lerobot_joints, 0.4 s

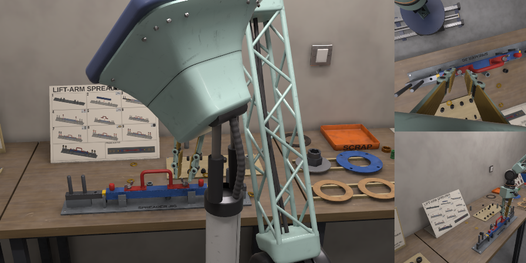R joints 14 21 119 11 39 -152, 646 -113 110, 6 10 -99, 76 63 11, 32. Torso joints 17. Base. Camera -490 549 869, 77 -48 -42, -53 -85 0
{"j1.pos": 14.0, "j2.pos": 21.3, "j3.pos": 118.6, "j4.pos": 10.5, "j5.pos": 38.9, "j6.pos": -151.9, "grip.pos": 18, "t1.pos": 17.1, "forward.pos": 0.0, "left.pos": 0.0, "turn_left.pos": 0.0}

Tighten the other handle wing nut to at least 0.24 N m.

{"j1.pos": 14.1, "j2.pos": 22.2, "j3.pos": 119.5, "j4.pos": 11.5, "j5.pos": 37.2, "j6.pos": -170.0, "grip.pos": 18, "t1.pos": 17.0, "forward.pos": -0.1, "left.pos": 0.0, "turn_left.pos": 0.0}
